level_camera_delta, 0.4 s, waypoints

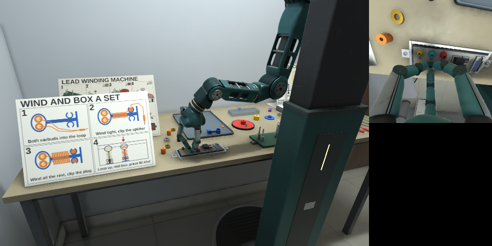R 33 419 740, 0 100 0, 99 0 -11, 15, tips 0 -15 152, 14 8 152, -14 8 152. Base. Camera 468, 0 40 92, 100 -1 0

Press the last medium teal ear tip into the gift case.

R500500500500500500489t500506501i494496501m505497501 B500500500
